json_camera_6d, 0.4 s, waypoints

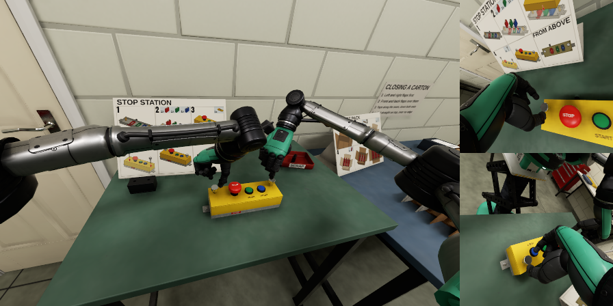R 142 60 488, -5 84 54, -58 41 -70, 16, tips 15 25 124, 15 69 126, 6 44 74, -10 41 66, -21 39 60. L -42 77 445, -6 85 52, 70 41 -58, 16, tips 15 -25 124, 15 -69 125, 6 -44 74, -10 -40 66, -21 -39 60. Base. Camera 1296, 5 -85 -53
{"right": {"position": [0.142, 0.060, 0.488], "rotation": [0.815, 0.348, -0.464, -0.578, 0.413, -0.704], "gripper": 0.016, "thumb": [0.015, 0.025, 0.124], "index": [0.015, 0.069, 0.126], "middle": [0.006, 0.044, 0.074], "ring": [-0.010, 0.041, 0.066], "little": [-0.021, 0.039, 0.060]}, "left": {"position": [-0.042, 0.077, 0.445], "rotation": [0.709, -0.336, 0.620, 0.703, 0.405, -0.584], "gripper": 0.016, "thumb": [0.015, -0.025, 0.124], "index": [0.015, -0.069, 0.125], "middle": [0.006, -0.044, 0.074], "ring": [-0.010, -0.040, 0.066], "little": [-0.021, -0.039, 0.060]}, "base": [0.000, 0.000, 0.000]}

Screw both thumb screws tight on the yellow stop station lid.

{"right": {"position": [0.140, 0.089, 0.505], "rotation": [0.820, 0.345, -0.457, -0.570, 0.411, -0.712], "gripper": 0.016, "thumb": [0.015, 0.025, 0.124], "index": [0.015, 0.068, 0.126], "middle": [0.006, 0.044, 0.075], "ring": [-0.010, 0.041, 0.066], "little": [-0.021, 0.039, 0.060]}, "left": {"position": [-0.044, 0.103, 0.461], "rotation": [0.716, -0.338, 0.611, 0.696, 0.413, -0.587], "gripper": 0.016, "thumb": [0.015, -0.025, 0.124], "index": [0.015, -0.069, 0.125], "middle": [0.006, -0.044, 0.074], "ring": [-0.010, -0.040, 0.066], "little": [-0.021, -0.039, 0.059]}, "base": [0.000, 0.000, 0.000]}
